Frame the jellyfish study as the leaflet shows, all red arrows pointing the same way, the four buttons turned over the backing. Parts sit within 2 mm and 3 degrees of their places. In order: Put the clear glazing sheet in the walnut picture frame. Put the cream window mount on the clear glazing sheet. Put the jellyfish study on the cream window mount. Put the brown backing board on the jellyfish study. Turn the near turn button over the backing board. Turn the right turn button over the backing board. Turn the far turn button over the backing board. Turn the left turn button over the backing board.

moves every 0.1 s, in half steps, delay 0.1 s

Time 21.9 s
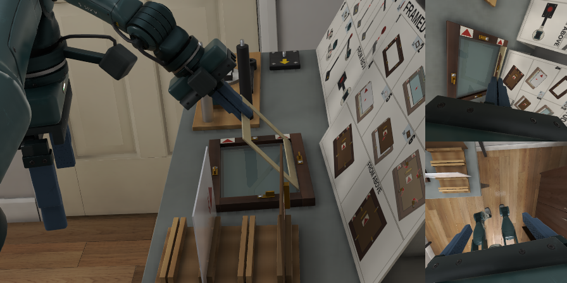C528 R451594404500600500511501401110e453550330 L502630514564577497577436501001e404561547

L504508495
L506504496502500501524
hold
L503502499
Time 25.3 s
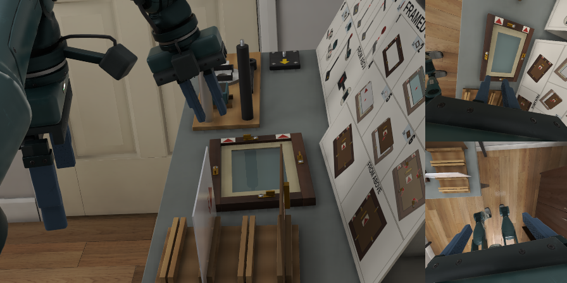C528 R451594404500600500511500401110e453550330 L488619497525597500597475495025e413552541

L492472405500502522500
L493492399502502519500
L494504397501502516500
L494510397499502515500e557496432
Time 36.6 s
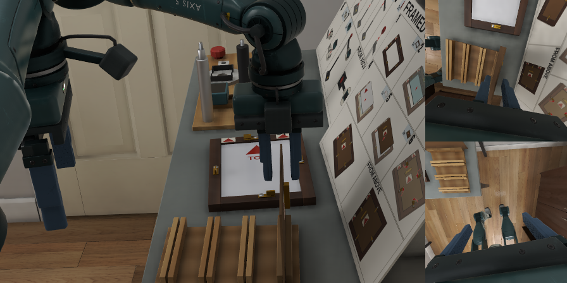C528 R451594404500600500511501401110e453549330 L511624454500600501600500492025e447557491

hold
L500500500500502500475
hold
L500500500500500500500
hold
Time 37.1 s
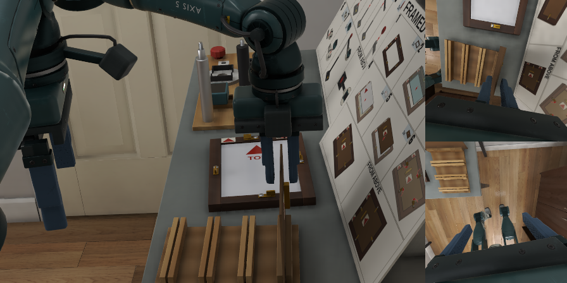C528 R451594404500600500511501401110e453549330 L511625454500600501600500491015e447558491

hold
hold
hold
hold
L500476500
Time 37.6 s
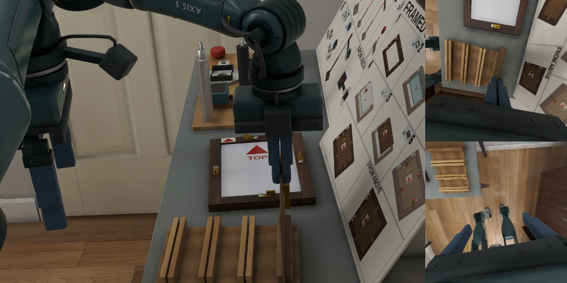C528 R451594404500600500511501401110e453549330 L511625454500600501600500491002e447558491

L499454506
L504450538500500496500
L508466575500500491500
L512482601499500488500
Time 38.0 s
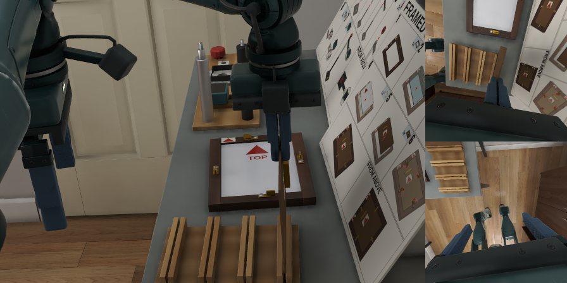C528 R451594404500600501511501401110e453549330 L511617459502600501600498491002e446554494

L511494607497500488500
L510498609499500488500
L510500609499500488500e466492566
L504502608498498481500e457494577
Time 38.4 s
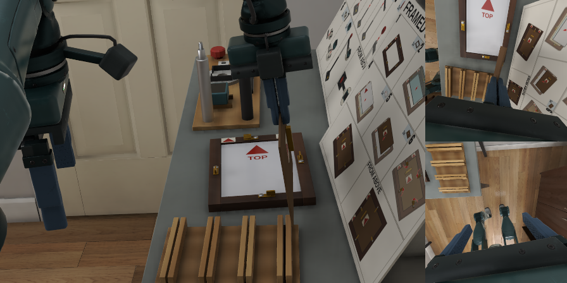C528 R451594404500600501511501401110e453550330 L514615482511599500599489491002e440552510

L495504604499498475500
L482508584497496470500
L472510564497494465500
L466514548495494464500
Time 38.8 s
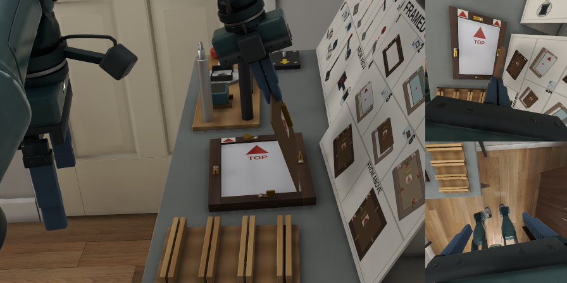C528 R451594404499600501511501401110e453549330 L512617502530595498595470494002e429552528

L464518543495494464500
L466524539494494466500
L470528534496494467500
L476534526498496472500
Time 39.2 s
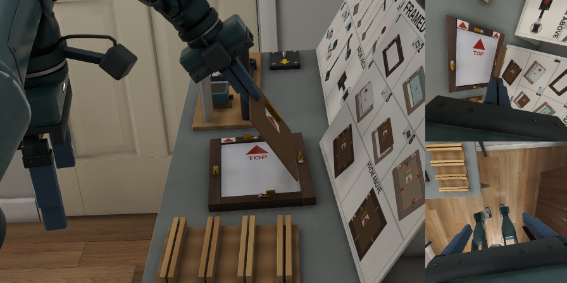C528 R451594404499600501511501401110e453549330 L504621511554584497584446499002e411555543

L483538516496498480500
L492526507498498490500
L496508503
hold
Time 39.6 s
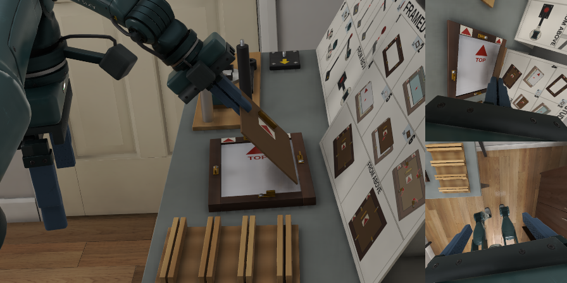C528 R451594404500600500511501401110e453549330 L501627514564577497577436502002e403560547

hold
L503504499499500497500
L504508500500500496500
L503512499
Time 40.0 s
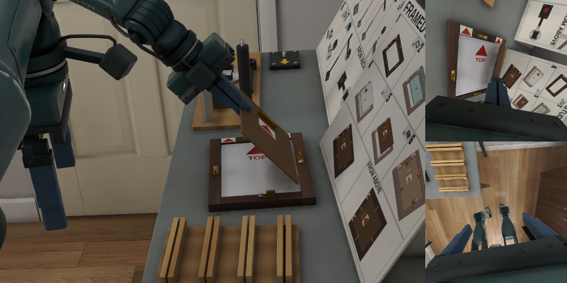C528 R451594404500600500511501401110e453549330 L501627514565576497576435502002e403560547

L502510501
L501506503
L500502504
L500502504
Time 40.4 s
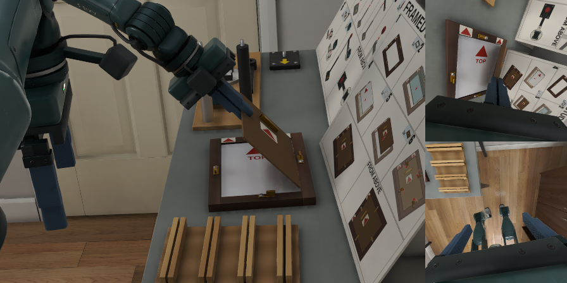C528 R451594404500600500511501401110e453549330 L502629514565576497576435502002e403561547

L500500504
L500502500503500499500
L502502496507500499500
L504502495
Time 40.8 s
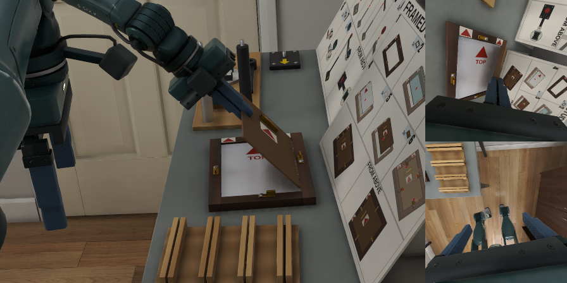C528 R451594404500600500511501401110e453549330 L502630514565576498576435501002e403561547

L508502497502500501523
hold
L503502499500500500500
hold
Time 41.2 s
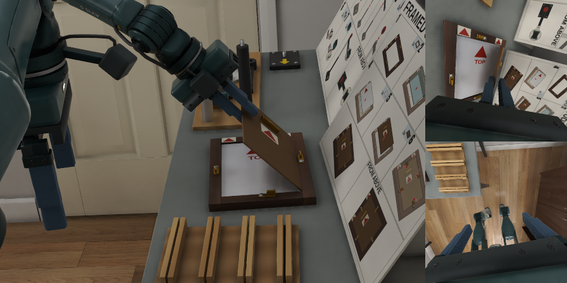C528 R451594404500600500511501401110e453549330 L503630514565576500576435499016e405562546

hold
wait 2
L491498500501500503500
L482500500501500507500e496488503
L473518500500500509500
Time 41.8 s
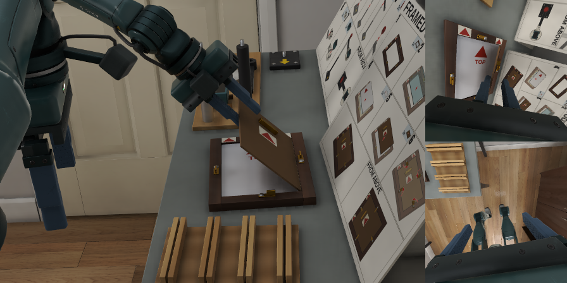C528 R451594404500600500511501401110e453549330 L502630514565576500576435499025e405562546

L467538500500500513500
L464556501499500515500
L471560501499500515500
L479560501499500515500
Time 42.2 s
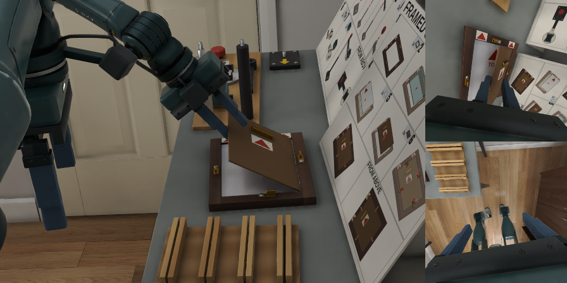C528 R451594404500600500511501401110e453549330 L495638514557582500582443499025e404563547

L487550500500500513500e518508491
L491530500e515502492
L491508500501500503500
L487500500
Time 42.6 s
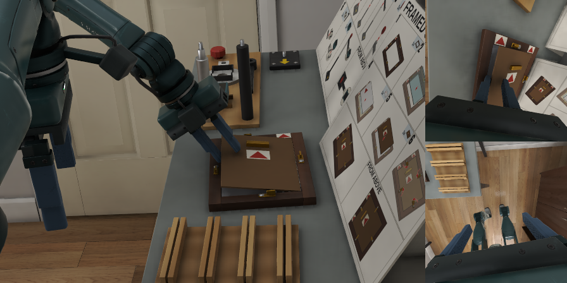C528 R451594404500600500511501401110e453549330 L492647514550586500586450499025e407564545

L487500500
hold
hold
L498500499
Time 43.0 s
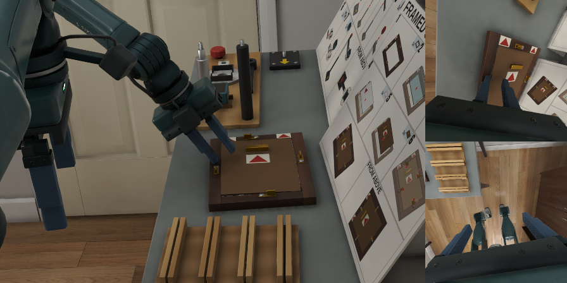C528 R451594404500600500511501401110e453549330 L490647514550587500587450499025e405564546

hold
L498498499500500500475
L498488495
L493480486
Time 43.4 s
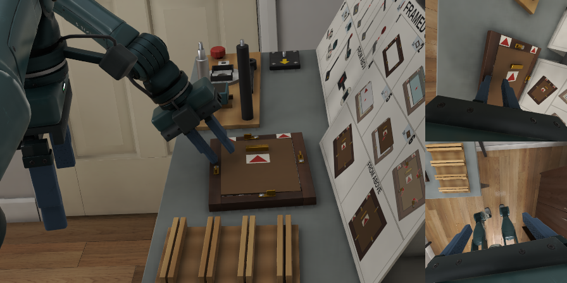C528 R451594404500600500511501401110e453549330 L490647514550587500587450499022e405564546

L483488465
L476502449
L476508449
L482506463
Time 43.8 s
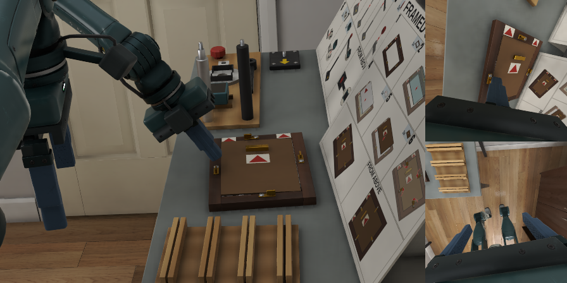C528 R451594404500600500511501401110e453549330 L487645507550586500586450499000e405564546

L490504480
hold
hold
hold
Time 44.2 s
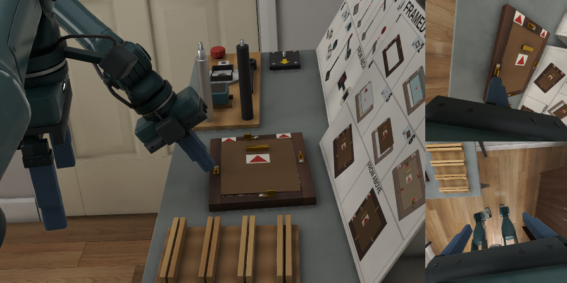C528 R451594404500600500511501401110e453549330 L484645502550586500586450499000e406565546

L502510501
L504518502502500501500
L511516501
L520506501e517494493
L522500504
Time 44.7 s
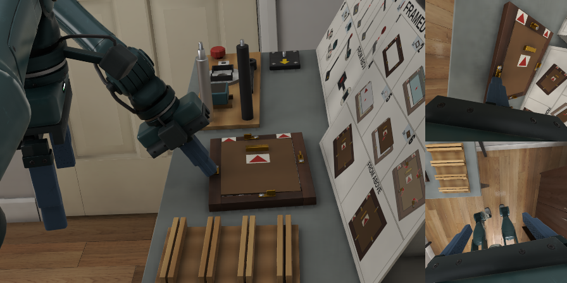C528 R451594404500600500511501401110e453549330 L485648502550587501587450499000e407566545

L521500508
L516498512
L515498514
L513500515
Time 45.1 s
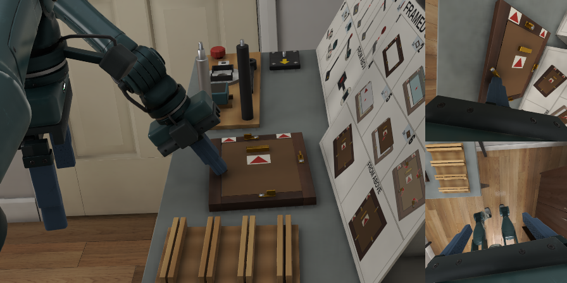C528 R451594404500600500511501401110e453549330 L490648504550587501587450499000e410565543

L511498514
L505490507
L504482497
L514486480
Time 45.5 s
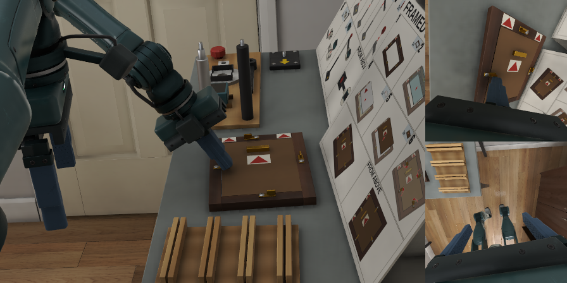C528 R451594404500600500511501401110e453549330 L492647506550587501587450499000e410565543

L529494463
L544500441
L554502428e567508448
L560500420e571502439
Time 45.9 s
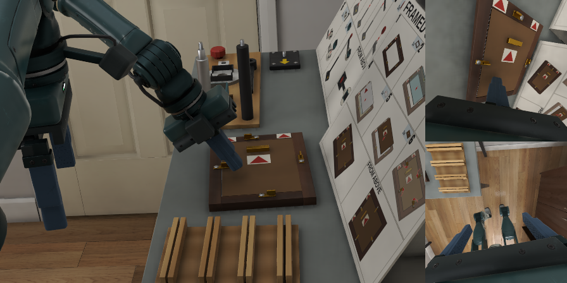C528 R451594404500600500511500401110e453549330 L497645499550587501587450499000e416566539

L560500422
L549500435
L534500452
L518500476
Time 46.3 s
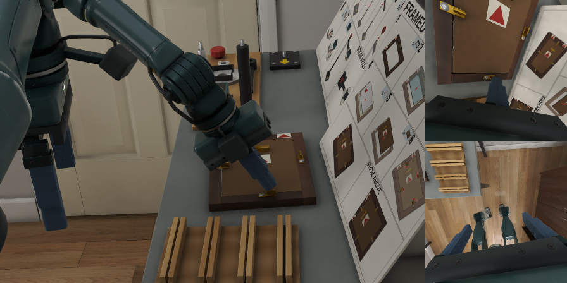C528 R451594404500600500511500401110e453549330 L509646483550587501587450499000e430567526

L506500492
hold
hold
L500500500
hold
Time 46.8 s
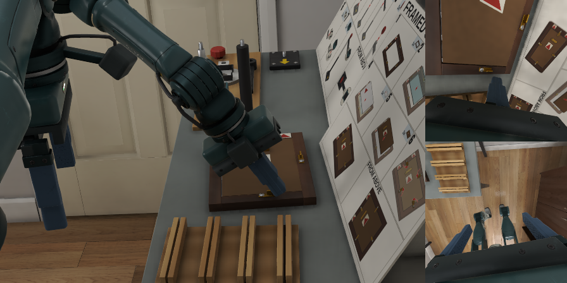C528 R451594404500600500511501401110e453549330 L512646480550587501587450499000e432568523

L500506500
L500516500
L499518506
L501508516
L499500521
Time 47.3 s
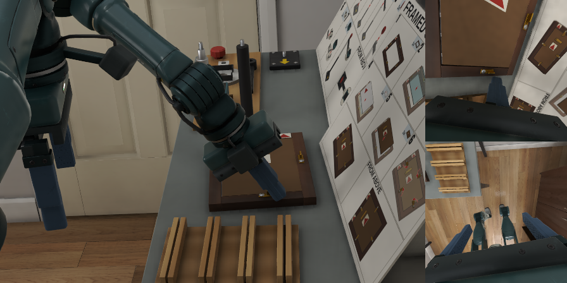C528 R451594404500600500511501401110e453549330 L512648481550587501587450499000e431569524

L495500520
L492500521
L489500523
L485500522e488492516
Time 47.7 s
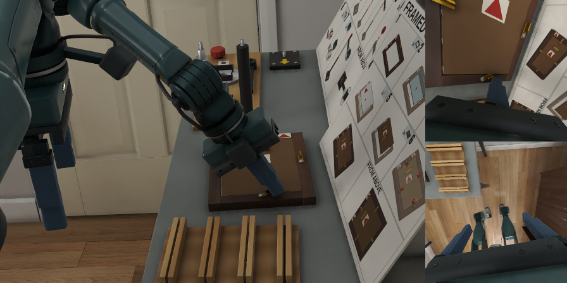C528 R451594404500600501511501401110e453549330 L511648484550587501587450499000e430569526

L483500521e488488516
L488494516e489490515
L496486509
L508482511
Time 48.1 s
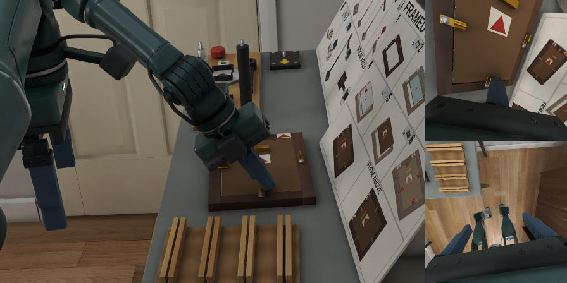C528 R451594404500600501511501401110e453549330 L508648489550587501587450499000e427567529

L522488524
L537496547
L550500566
L558500579498500499500
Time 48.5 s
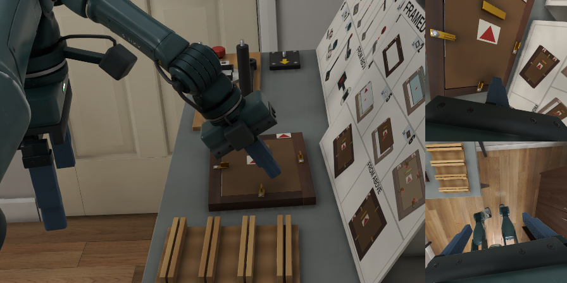C528 R451594404500600500511501401110e453549330 L512645494550587501587450499000e427566530

L560498582
L556500573
L544498557
L526500534
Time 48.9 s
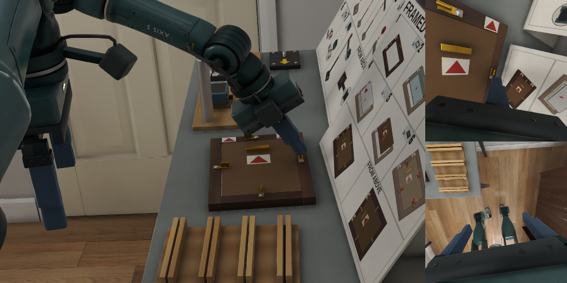C528 R451594404500600500511500401110e453549330 L525645512550587500587450499000e430571525

L512498517
hold
hold
hold
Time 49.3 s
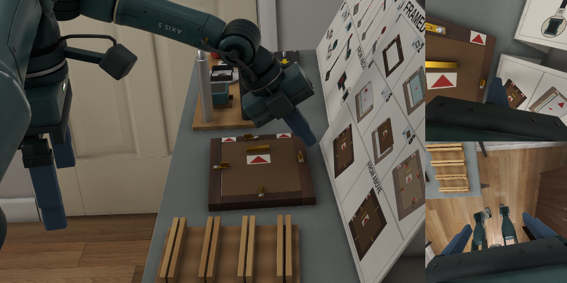C528 R451594404500600500511501401110e453549330 L528645515550587500587450499000e431571524

L497514501
L496524500
L488520501
L482506500
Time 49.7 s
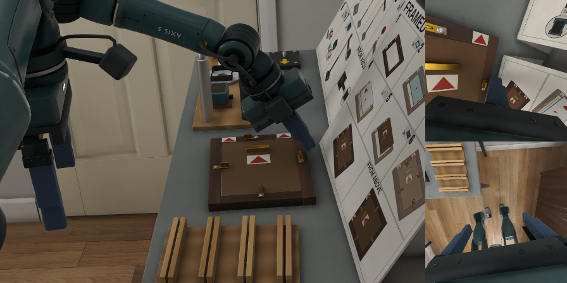C528 R451594404500600500511501401110e453549330 L527648515550587500587450499000e431573524

L478500496
L479500492
L484500488
L486500487
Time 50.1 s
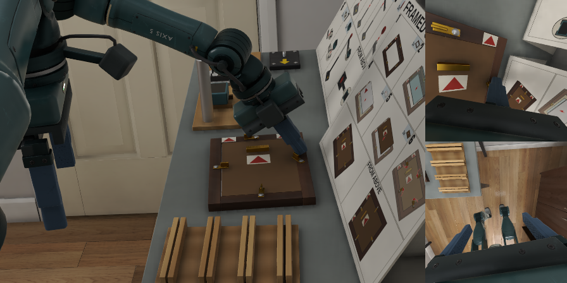C528 R451594404500600500511501401110e453549330 L523648515550587500587450499000e428571527

L487500485e500488504
L489498486
L493490492
L496482500502500501500
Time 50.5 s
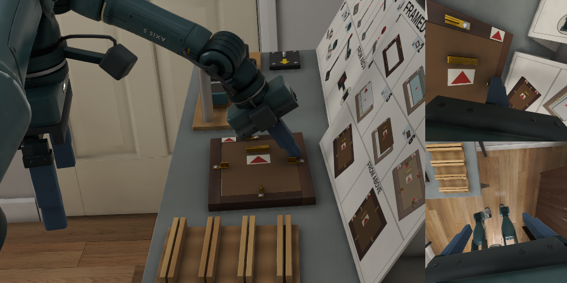C528 R451594404500600500511501401110e453549330 L521648512550587500587450499000e427569529

L492484512504496500500
L487494523505488498500
L478500536510480498500
L471500546512476497500
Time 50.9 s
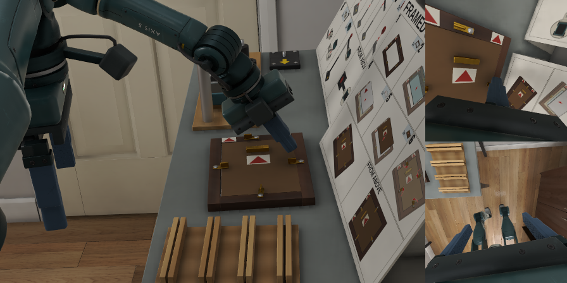C528 R451594404500600500511501401110e453549330 L519646514550586505586450501000e426567531

L467498551515474496500
L466498552515472496500
L464498552515470496500
L464498552515470496500
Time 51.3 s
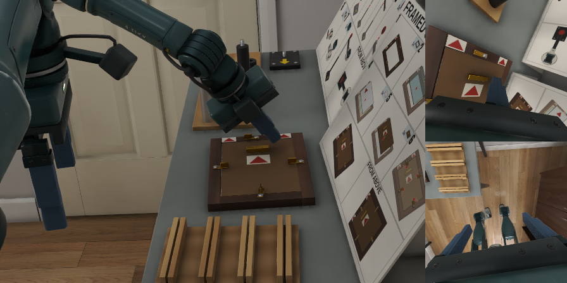C528 R451594404500600500511501401110e453549330 L512645524550584523584447512000e422566535

L464498552514472493500e488498512
L468498549513474495500e492496507
L474498541512478497500
L480498528510484498500
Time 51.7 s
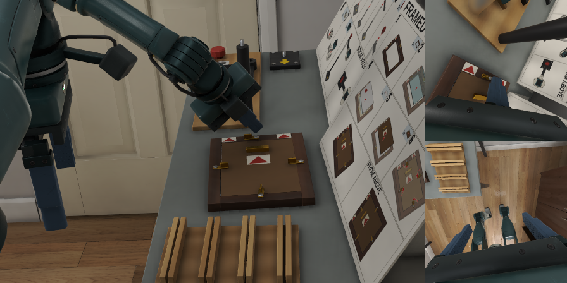C528 R451594404500600500511501401110e453549330 L505645535546578541578442523000e419565537

L489500515505490498500
hold
hold
hold
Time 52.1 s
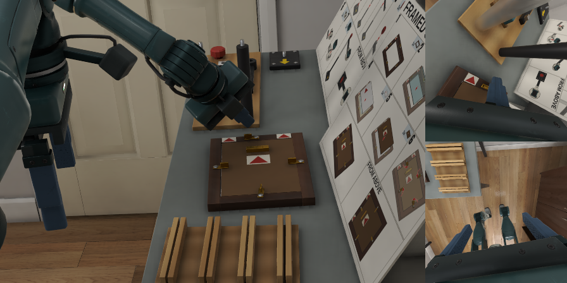C528 R451594404500600500511501401110e453549330 L502644539544576549575439527000e418566538

L501512498499502502500
L500520496
L497516488
L493506481
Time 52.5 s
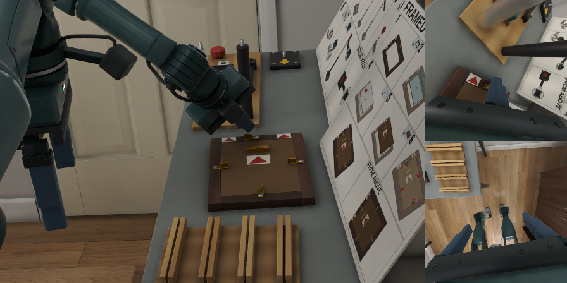C528 R451594404500600500511501401110e453549330 L502647538544576548576440526000e419567537

L491500478
L489502477
L495502482e495510502
L502502486e498514499
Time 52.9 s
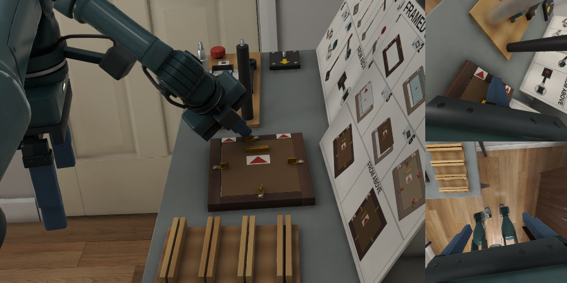C528 R451594404500600500511501401110e453549330 L500647534544576548576440526000e419567537

L506500492
L509500491
L510500494
L510500494
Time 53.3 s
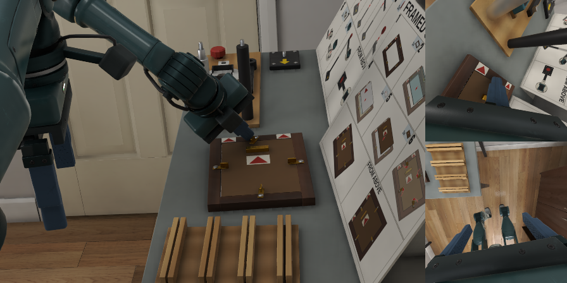C528 R451594404500600500511501401110e453549330 L501647532544576548576440526000e419569536

L512500494
L512498494
L506490496
L501482498
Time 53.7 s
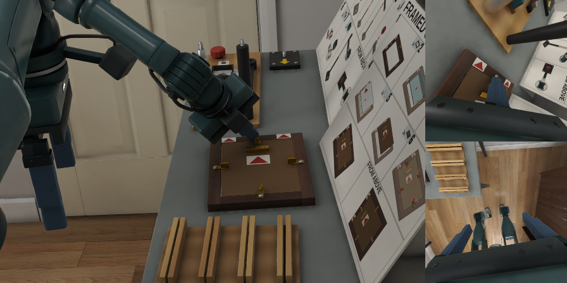C528 R451594404500600500511501401110e453549330 L503647530543576548576440526000e421569535

L497486501
hold
L499500502
hold
hold
